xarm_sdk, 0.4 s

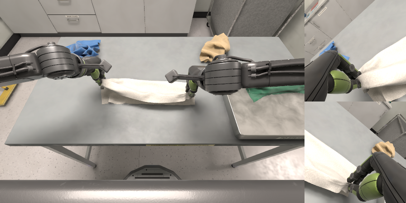R 403 -135 902, 2 0 -100, 100 -6 2, 0, tips 14 36 124, 24 48 125, 5 48 125, -10 43 56, -22 41 51. L 453 196 895, 2 -1 -100, -100 6 -2, 0, tips 14 -40 126, 27 -48 125, 6 -52 127, -10 -43 56, -22 -42 51. Base. Head 0 58. Camera 91 0 1328, 53 0 -85, 0 -100 0
right.set_servo_cartesian([403.4, -135.2, 902.1, 179.0, -0.2, 86.8])
right.set_gripper_position(0)
right.move_thumb(14.1, 35.6, 124.2)
right.move_index(23.6, 47.7, 124.9)
right.move_middle(5.1, 48.2, 125.0)
right.move_ring(-9.8, 43.3, 55.7)
right.move_little(-21.8, 41.4, 50.8)
left.set_servo_cartesian([452.6, 196.4, 894.6, -179.0, -0.3, -93.2])
left.set_gripper_position(0)
left.move_thumb(13.9, -39.9, 125.9)
left.move_index(26.9, -48.2, 125.0)
left.move_middle(6.3, -51.6, 126.5)
left.move_ring(-10.0, -43.0, 55.8)
left.move_little(-21.9, -41.6, 50.8)
base.move(0.0, 0.0, 0.0)
head.move(0.0, 58.0)

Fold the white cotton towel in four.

right.set_servo_cartesian([436.6, -140.0, 931.5, 179.2, -0.1, 89.1])
right.move_thumb(18.0, 64.7, 111.5)
right.move_index(18.6, 33.1, 118.0)
right.move_middle(4.7, 35.5, 117.0)
right.move_ring(-9.9, 43.6, 55.5)
right.move_little(-21.4, 41.3, 50.9)
left.set_servo_cartesian([475.3, 198.6, 909.1, -179.6, -0.4, -93.2])
left.move_thumb(18.4, -74.4, 110.2)
left.move_index(19.2, -35.5, 119.1)
left.move_middle(4.7, -35.9, 117.6)
left.move_ring(-10.2, -43.2, 55.6)
left.move_little(-21.5, -41.6, 50.7)
base.move(0.0, -0.2, 0.0)
